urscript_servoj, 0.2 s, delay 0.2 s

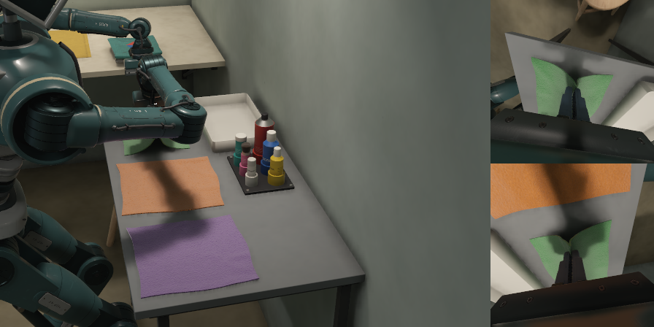R joints 76 -5 -86 85 -108 79 10, 384 169 68, 6 25 -97, -98 18 -1, 3. L joints 76 74 -84 98 -80 80 -79, 421 369 67, -5 -25 -97, 98 -18 0, 3. Torso joints 316. Base. Camera -116 -1473 947, 37 78 -50, 91 -42 2
servoj([1.3181, -0.0882, -1.5088, 1.4838, -1.8868, 1.3802, 0.1702]) # right
rq_move(247) # right
servoj([1.3226, 1.2942, -1.4686, 1.7047, -1.4016, 1.3955, -1.3799]) # left
rq_move(247) # left
set_torso([0.316])
set_base([0.000, 0.000, 0.0000])

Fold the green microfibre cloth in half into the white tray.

servoj([1.4365, -0.1005, -1.3750, 1.4888, -1.7844, 1.5195, 0.1650]) # right
rq_move(246) # right
servoj([1.5106, 1.2879, -1.4427, 1.6976, -1.3255, 1.5842, -1.3362]) # left
rq_move(246) # left
set_base([0.000, 0.000, -0.0001])
